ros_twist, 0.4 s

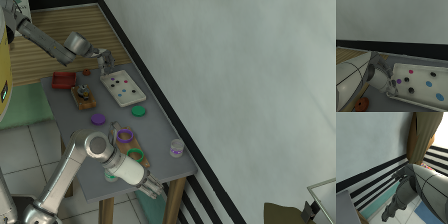R 570 -240 1014, 32 38 -87, 77 -64 0, 104, tips 9 -10 133, 25 112 135, 7 113 135, -11 113 131. L 447 504 837, 37 -21 -91, -50 -86 0, 6, tips 17 -35 122, 19 -66 124, 7 -47 80, -11 -43 71. Camera 454 -1177 2162, 12 73 -67, 99 -6 12

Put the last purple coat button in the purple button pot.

right_twist: {linear: {x: 0.000, y: 0.000, z: 0.000}, angular: {x: 0.00, y: 0.00, z: 0.00}}
right_gripper: {position: 0.104}
right_thumb: {thumb_x: 0.000, thumb_y: 0.000, thumb_z: 0.000}
right_index: {index_x: 0.000, index_y: 0.000, index_z: 0.000}
right_middle: {middle_x: 0.000, middle_y: 0.000, middle_z: 0.000}
right_ring: {ring_x: 0.000, ring_y: 0.000, ring_z: 0.000}
left_twist: {linear: {x: 0.035, y: -0.020, z: -0.027}, angular: {x: 0.00, y: 0.00, z: 0.00}}
left_gripper: {position: 0.006}
left_thumb: {thumb_x: 0.000, thumb_y: 0.000, thumb_z: 0.000}
left_index: {index_x: 0.000, index_y: 0.000, index_z: 0.000}
left_middle: {middle_x: 0.000, middle_y: 0.000, middle_z: 0.000}
left_ring: {ring_x: 0.000, ring_y: 0.000, ring_z: 0.000}
